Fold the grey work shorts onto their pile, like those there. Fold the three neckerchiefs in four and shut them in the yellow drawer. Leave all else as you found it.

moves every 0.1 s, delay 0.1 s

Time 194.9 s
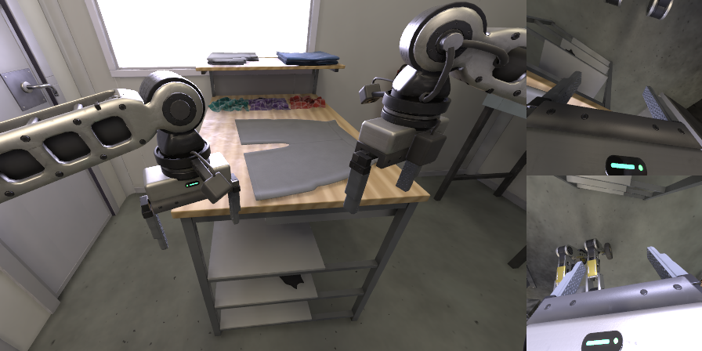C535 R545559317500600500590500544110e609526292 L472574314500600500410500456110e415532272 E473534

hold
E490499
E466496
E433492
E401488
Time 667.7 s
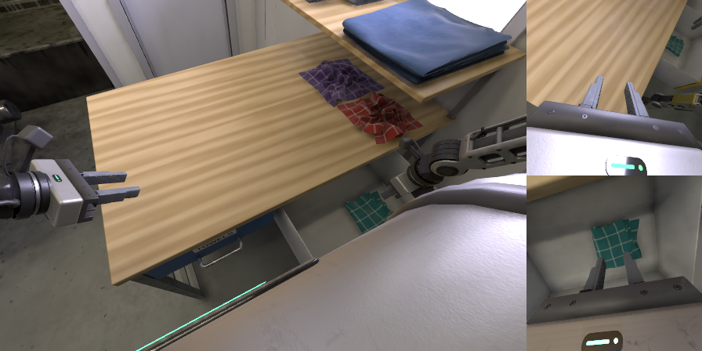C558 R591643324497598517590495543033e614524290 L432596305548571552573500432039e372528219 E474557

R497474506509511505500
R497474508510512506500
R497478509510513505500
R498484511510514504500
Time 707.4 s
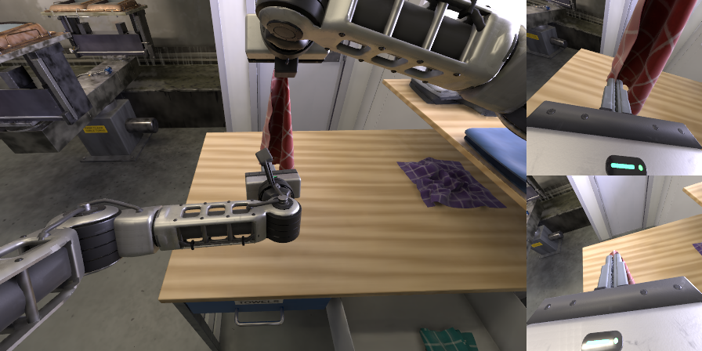C544 R508533360504551586600500495002e574524301 L500591356492526596600500508002e433572293 E500543

R501502497498497500500 L489493493500516500500
R501502497498497500500 L488493493500516500500
R500502496498497500500 L488493493500516500500e460482492
R500502495498497500500 L488493493500516500500
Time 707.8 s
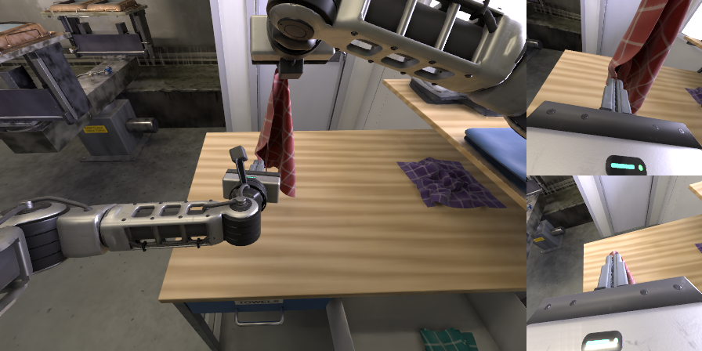C544 R509534359500553585600500500002e577525300 L496588353514526595599500485002e416568291 E500543

R501502495499497500500 L488493493500517500500
R501503495499497500500 L487494493500517500500
R500503495498497500500 L487493493500516500500
R499503495498496500500 L487493493500516500500
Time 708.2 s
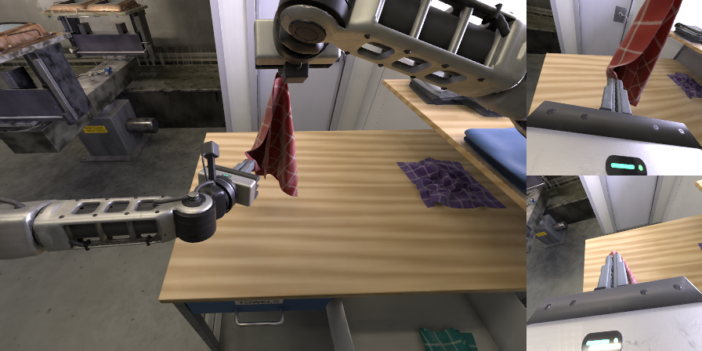C544 R509535357496555583600500505002e579526300 L490586350537526589592500462002e400560285 E500543

R500503495498497500500 L487493493500516500500
R500504494498497500500 L486493493500516500500
R500504494498496500500 L486493493499517500500
R499504493497494499500 L486494493499517501500
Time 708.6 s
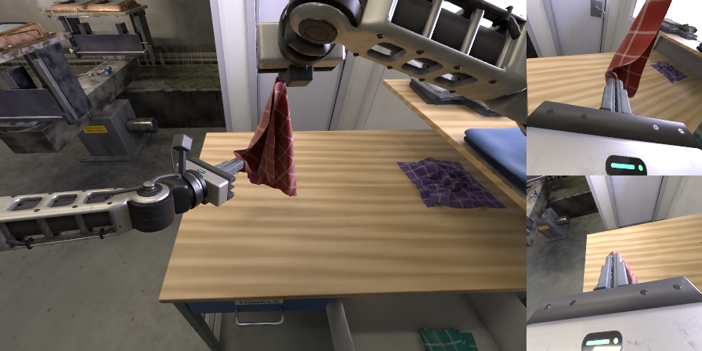C544 R508536355492558581600500510002e581526299 L484583347556526578581500441002e388553278 E500543

R499504492496493499500 L485494493499516502500
R499504492496493499500 L484494494498516502500
R499505491497494499500 L484493494498516503500
R499506490496494499500 L484493493499516503500
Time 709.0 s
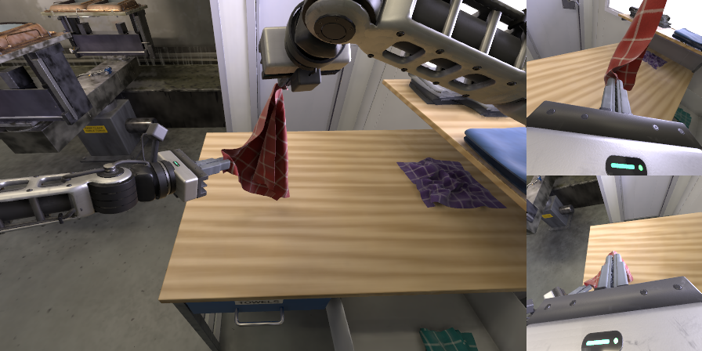C544 R508538351485562577598499519002e584527298 L478580345573529562565500424002e381543271 E500543

R499506489496493499500 L483493493499516502500
R499506488496493499500 L483493493498516502500
R499507488496493499500 L482493493498517502500
R499507488496493499500 L482494493498516503500
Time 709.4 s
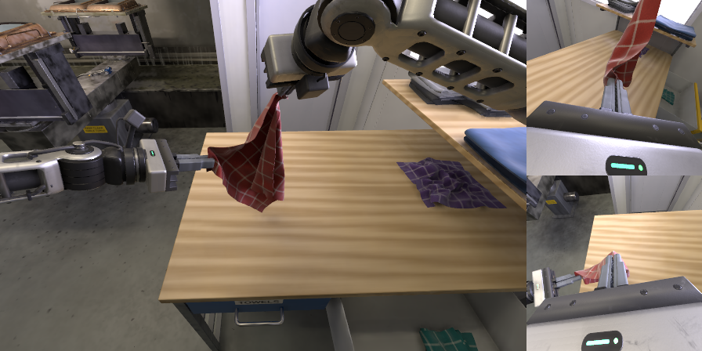C544 R508541347479566572596499528002e586529297 L470577342584533543546501411002e378533269 E500543

R499506488496494499500 L483494494498514503500
R499505490497495499500 L485494495499513502500
R499504492498496499500 L489496496499510501500
R500503495498497500500 L493497498499507501500
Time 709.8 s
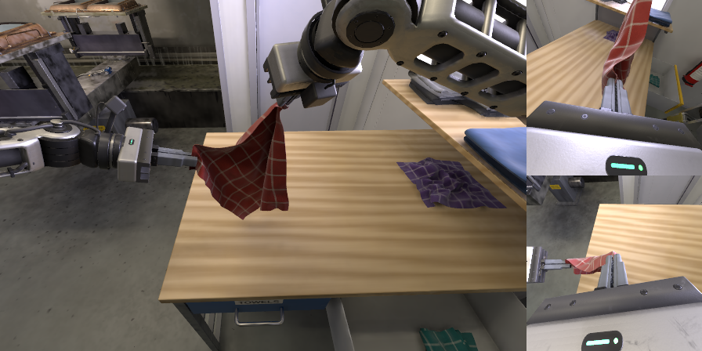C543 R507543342474570566593500537002e588530296 L463574340590537524526500403002e378530268 E500543

R500502497 L496498499
R500501499 L499500499
hold
hold
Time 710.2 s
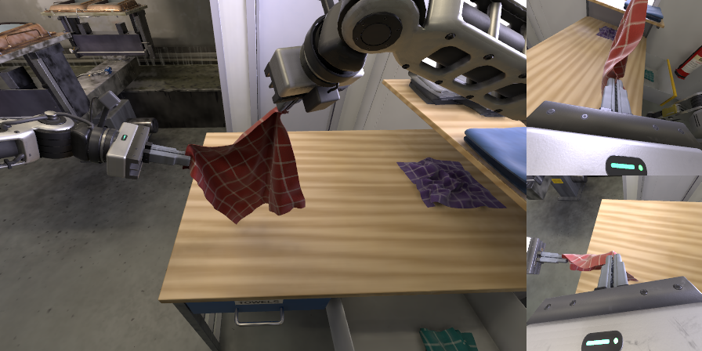C544 R507544340472571564592500539002e589531295 L461573339591538518520500402002e378529269 E500543

hold
hold
hold
hold
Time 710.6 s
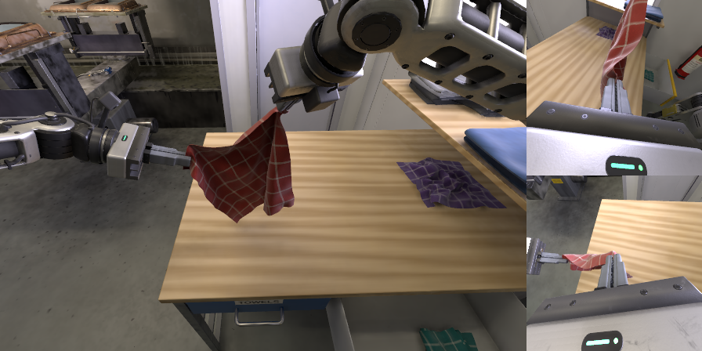C544 R507544340472571564592500539002e589531295 L461573339591538518520500402002e378529269 E500543

hold
hold
hold
hold
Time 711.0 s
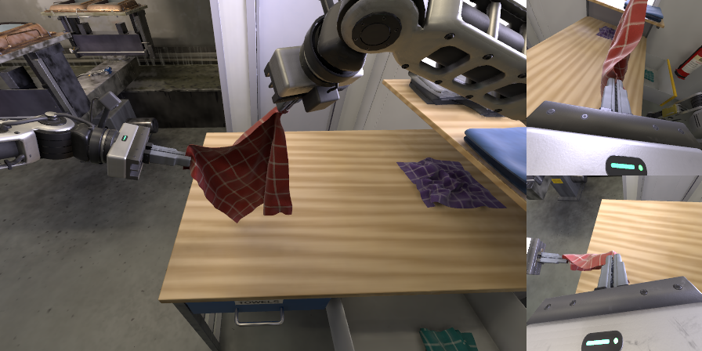C544 R507544340472571564592500539002e589531295 L461573339591538518520499402002e378529269 E500543

hold
hold
hold
hold
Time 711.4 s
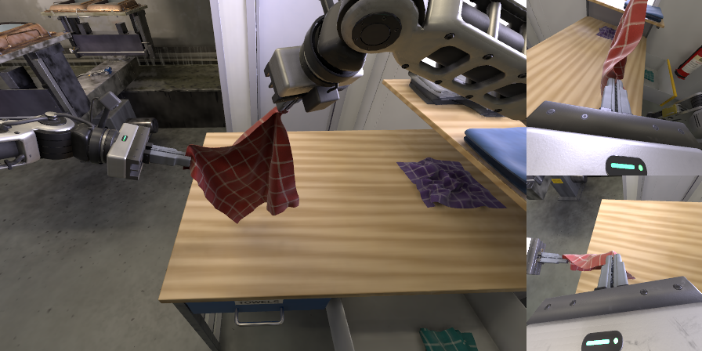C544 R507544340472571564592500539002e589531295 L461573339591538518520499402002e378529269 E500543

hold
hold
hold
hold
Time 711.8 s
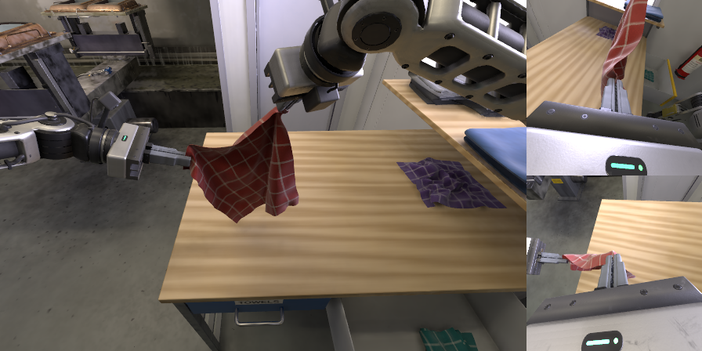C544 R507544340472571564592500539002e589531295 L461573339591538518520499402002e378529269 E500543

hold
hold
hold
hold
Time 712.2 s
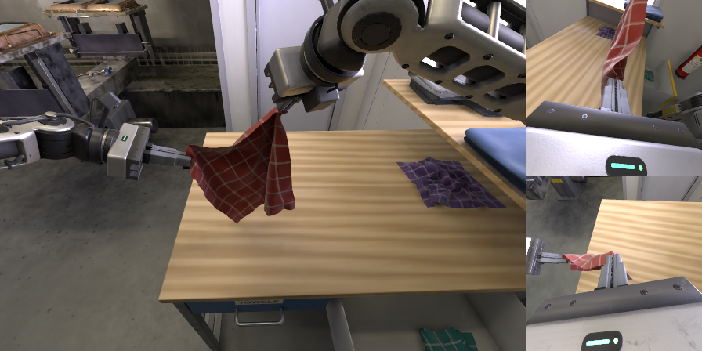C544 R507544340472571564592500539002e589531295 L461573339591538518520500402002e378529269 E500543

hold
hold
hold
hold
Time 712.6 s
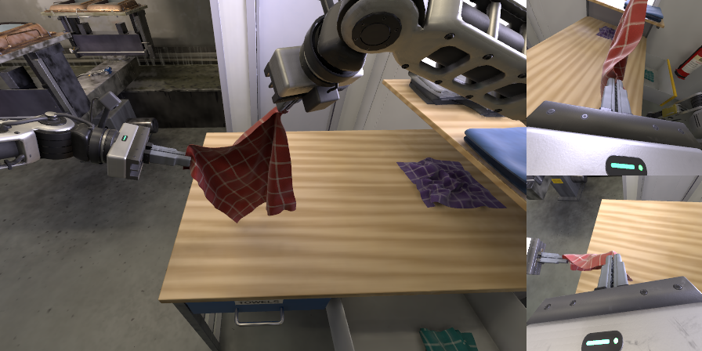C544 R507544340472571564592500539002e589531295 L461573339591538518520500402002e378529269 E500543

hold
hold
hold
hold
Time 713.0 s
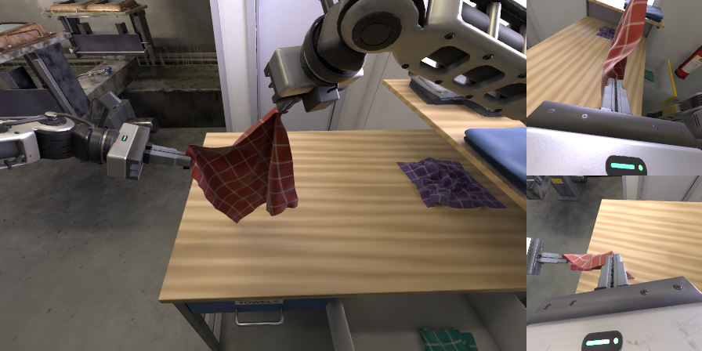C544 R507544340472571564592500539002e589531295 L461573339591538518520500402002e378529269 E500543

hold
hold
L499500500500501500500
R500502497500498499500 L497499498500501502500
R499504494499496498500 L495498496500501505500
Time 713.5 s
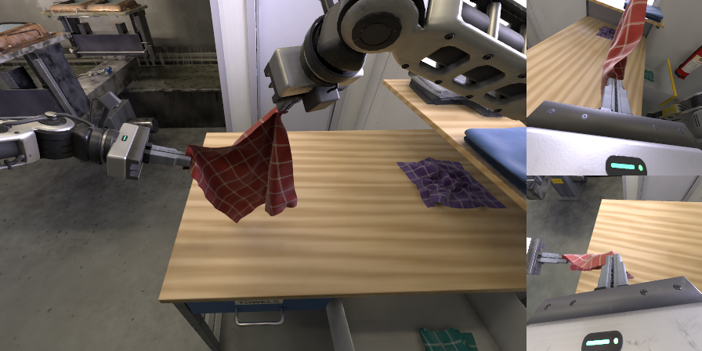C544 R507544340472571564592500539002e589531295 L461573339591538518519500402002e378529269 E500543

R498506491497495498500 L492496493499502508500
R497508488496493498500 L488494490499504510500
R496510484495491497500 L486493487498505513500
R496511482494490496500 L484492485498505515500
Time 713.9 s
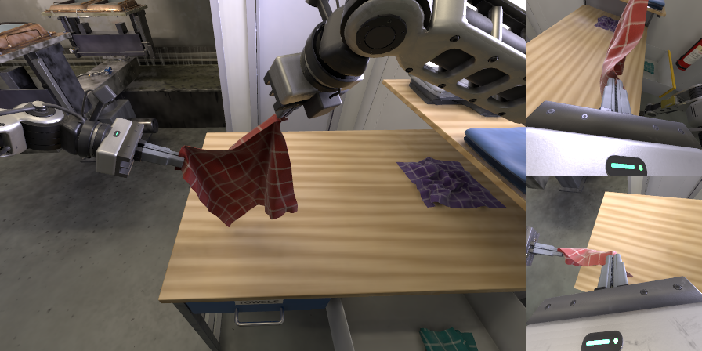C544 R506547337470574560589499546002e590531295 L457572336587547515516501401002e377525267 E500543

R496511482494489495500e502499500 L484492484498504515500
R496510481494489496500 L485493483498504515500e497490490
R496510481494489496500 L486494482498505516500
R496510481494489496500 L487494482498505516500
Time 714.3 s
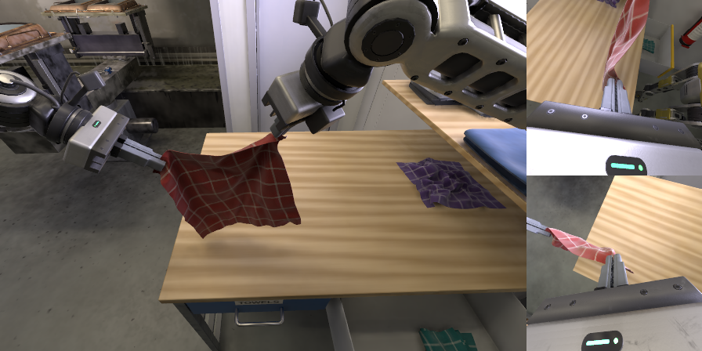C543 R504551329466581548581499559002e590532295 L451569329575565508510501400002e376520262 E500543

R496509481494489496500 L489494482498505515500e498494493
R496508480494490496500 L489495481498505515500e499495495
R496508480494491496500 L490494481497503516500
R496507480494491496500 L491494481497502516500
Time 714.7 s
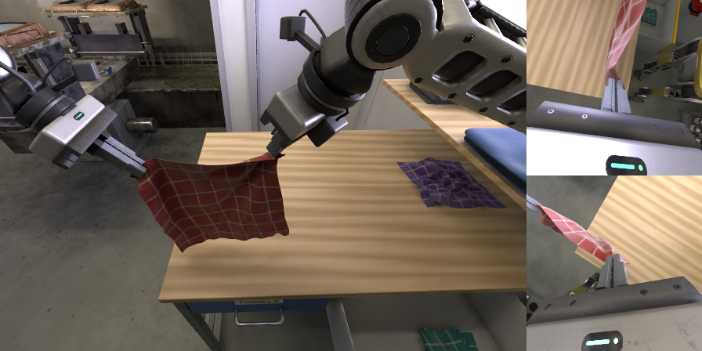C544 R503555321464586535570500571002e590533295 L445566321559581502503500400002e375517259 E500543

R496507480495492497500 L492495480497501516500
R495507480495492497500 L492495479497501516500
R495507480494492496500 L492495478496501516500
R496506480494492496500 L492495477496501515500
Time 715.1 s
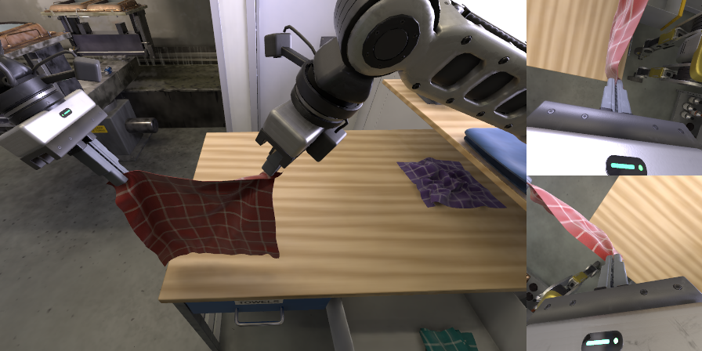C544 R501558312465590524561503579002e588533296 L441563313538593497501496400002e375512258 E500543

R496506480495492497500 L493495476497501515500
R496505479495492497500 L494495476497501515500
R496505481495493497500 L495495478497501514500
R496504484495494497500 L495496481497501513500e506486502
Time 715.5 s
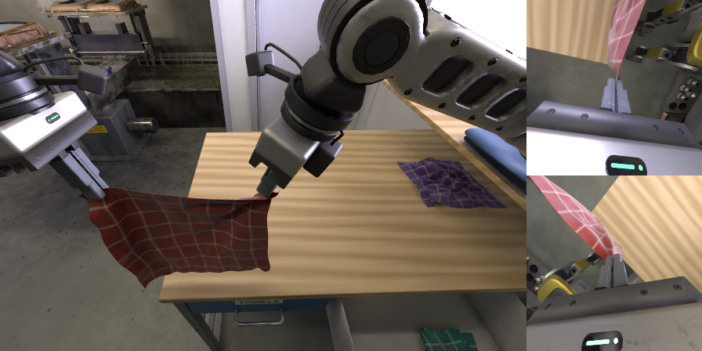C543 R499560303467594513551507585002e584534298 L438561303516598493502492400002e377508258 E500543

R497503488496495498500 L497498486498501510500e505487501
R498501491498497499500 L498499490498501506500
L499499494499500503500
hold
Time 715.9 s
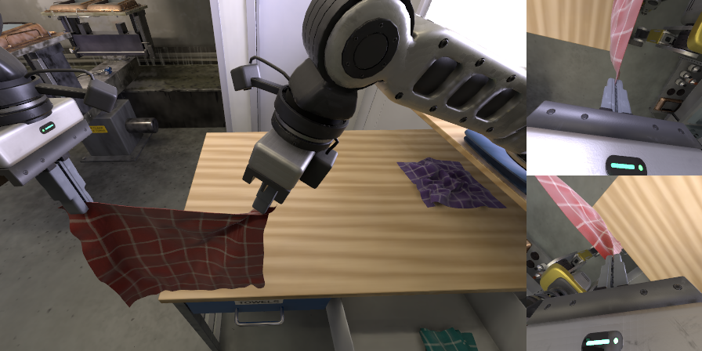C543 R497562298470595505546510588002e582534299 L437560296501599490502490401002e379504258 E500543

R500500500
hold
hold
hold
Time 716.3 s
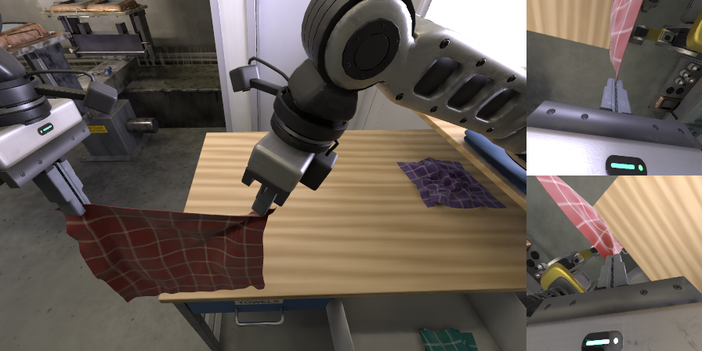C544 R497562298470595505546510589002e582534299 L436560296500599489502489401002e379503258 E500543

hold
hold
hold
hold
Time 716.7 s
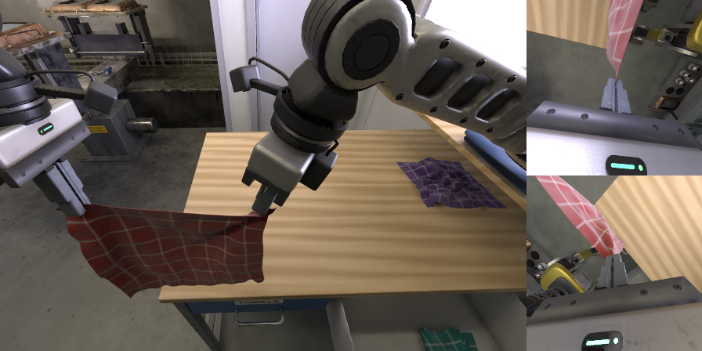C544 R497562298470595505546510588002e582534299 L437560296500599489502489401002e379503258 E500543

hold
hold
hold
hold
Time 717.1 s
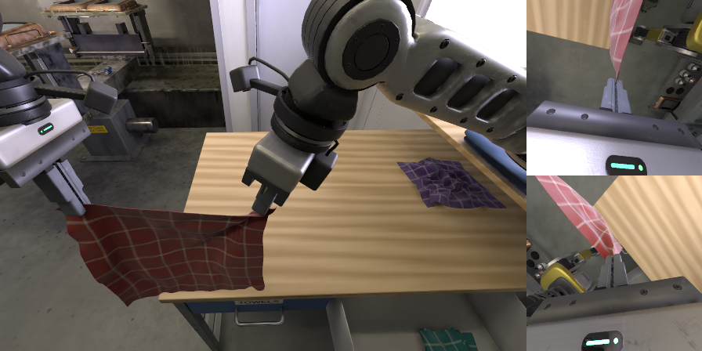C544 R497562298470595505546510588002e582534299 L437560296500599489502489401002e379503258 E500543

hold
hold
hold
hold
